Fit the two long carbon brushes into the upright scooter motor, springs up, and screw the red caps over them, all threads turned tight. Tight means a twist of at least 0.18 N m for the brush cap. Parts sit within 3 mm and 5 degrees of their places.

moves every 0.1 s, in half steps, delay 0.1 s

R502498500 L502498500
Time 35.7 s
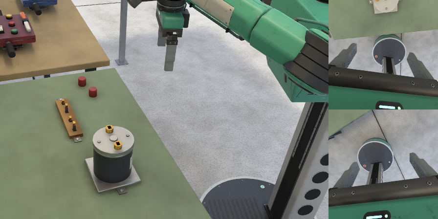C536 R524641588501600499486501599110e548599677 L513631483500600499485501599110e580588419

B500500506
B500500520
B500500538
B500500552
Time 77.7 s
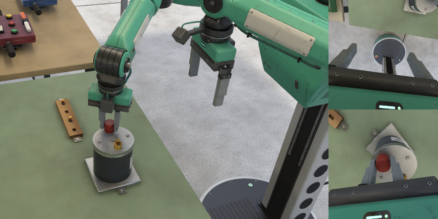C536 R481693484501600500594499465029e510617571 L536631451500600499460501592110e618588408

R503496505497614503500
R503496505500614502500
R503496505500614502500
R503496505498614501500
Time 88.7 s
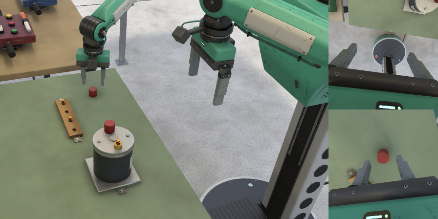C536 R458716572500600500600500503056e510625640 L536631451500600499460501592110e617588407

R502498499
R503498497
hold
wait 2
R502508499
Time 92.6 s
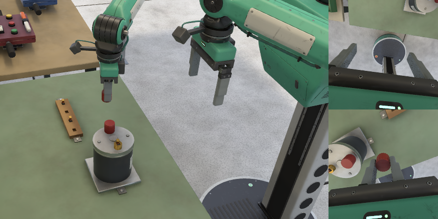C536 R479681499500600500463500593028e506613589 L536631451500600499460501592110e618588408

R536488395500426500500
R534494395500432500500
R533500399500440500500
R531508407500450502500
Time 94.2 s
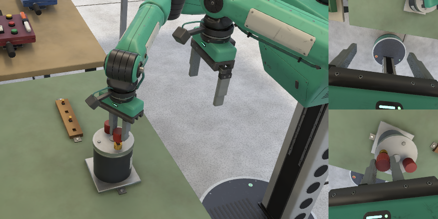C536 R488687468500600500417500556028e516622557 L536631451500600499460501592110e618588408

R503510503
R501508502e504502491
R501508504
R501508502
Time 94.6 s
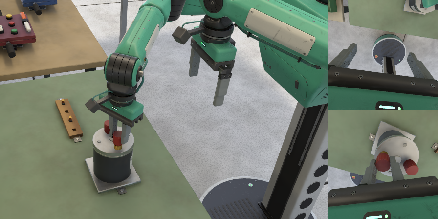C536 R489689468500600500417500556028e516622557 L536631451500600499460501592110e617588408

R501510504
R501510502
R501510504
R501498502
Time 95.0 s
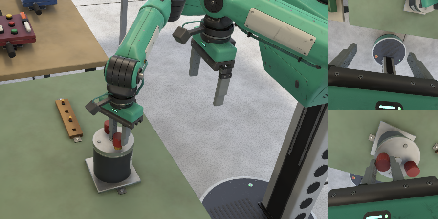C536 R488690468500600500417500556028e516623556 L536631451500600499460501592110e617588408

hold
hold
hold
hold
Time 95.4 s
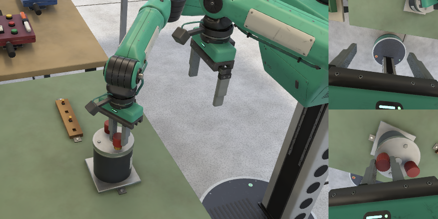C536 R488690468500600500417500556028e516623556 L536631451500600499460501592110e617588408

hold
hold
R503496505
R502494507
hold
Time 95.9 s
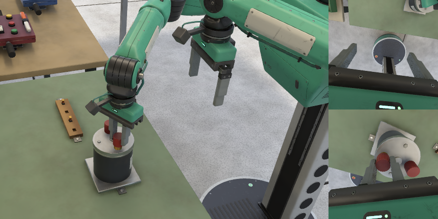C536 R489690468500600500417500556028e516623557 L536631451500600499460501592110e617588408

hold
R501502502
R501506502
R501510502
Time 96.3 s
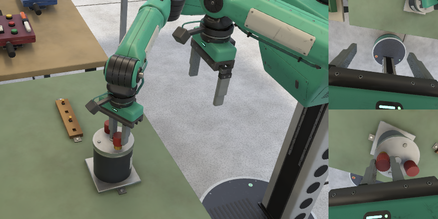C536 R488691468500600500417500556028e516623557 L536631451500600499460501592110e617588408

R501510504
R501508504
R503504503500500500500
hold
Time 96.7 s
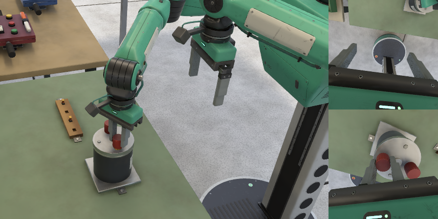C536 R488692468500600500417500556028e516624557 L536631451500600499460501592110e618588408

hold
R503502503500546502500
R503502503500590502500
R503502505500612502500
R503500505498614501500
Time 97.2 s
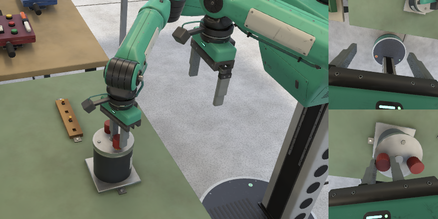C536 R488692468500600500446500584028e516623556 L536631451500600499460501592110e617588408

R501500504498616501500
R501500504498616501500
R501500504498616501500e506492493
R501500506498616501500
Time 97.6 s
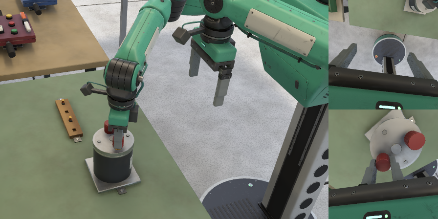C536 R489692468501600500525499597028e516622556 L536631451500600499460501592110e618588408

R501500506497616503500
R502498507497616503500
R502498507497616503500
R502498507497616503500
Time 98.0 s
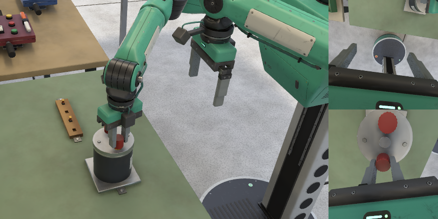C536 R488692468501600500588499548028e517620555 L536631450500600499460501592110e617588408

R502498509497616503500
R502498509497616503500
R504498509497616503500e504488491
R504498509500616502500e509488490
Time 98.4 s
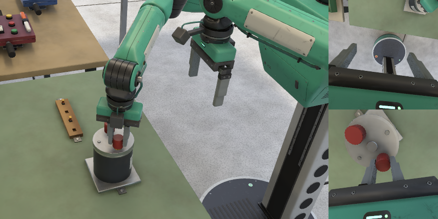C536 R488693468501600500595499468028e517617555 L536631451500600499460501592110e618588408

R504498509500614502500e509490490
R504498507500614502500
R504498507498616501500
R504498507498616501500
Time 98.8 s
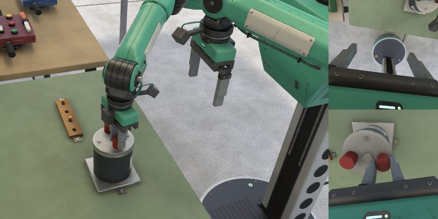C536 R488693468500600500532500405028e518615554 L536631451500600499460501592110e618588408

R504498507498616501500
R504498507498616501500
R505498505498616501500
R505496505498614501500
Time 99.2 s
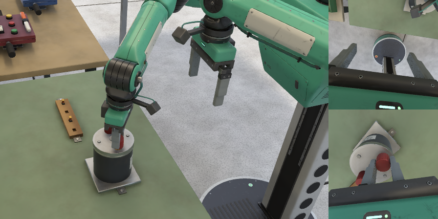C536 R488693468500600501452501412028e520612553 L536631451500600499460501592110e618588408

R505496505496614501500e511484490
R503496503495616503500
R503496503495616503500
R503496503497608503500
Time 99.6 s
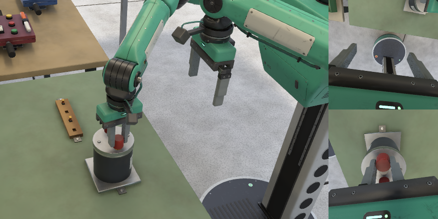C536 R488693469501600501406501465028e522609551 L536631451500600499460501592110e618588408

R501496502497570503500
hold
hold
hold
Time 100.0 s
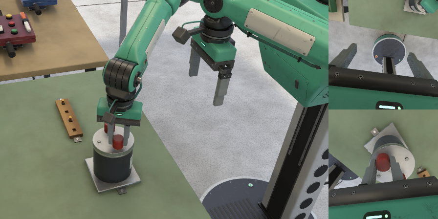C536 R489693469501600501400501505028e523608551 L536631451500600499460501592110e618588408

R501496502499500504512
R501496502499492504500
R501496502500456502500
R501498504500416500500
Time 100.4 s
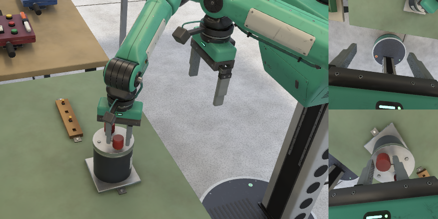C536 R489693468500600501400500500040e522608551 L536631451500600499460501592110e618588408

R501500504502394500500
R501500504502388500500
R501498502502386500500
R501498504502386500500
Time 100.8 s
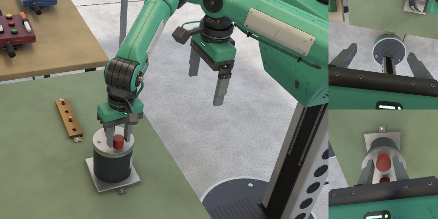C536 R488693468500600500435500424040e520611553 L536631451500600499460501592110e617588408

R503498505502388500500
R503498503502388499500
R501500502502388499500
R501500502502388500500e499516498
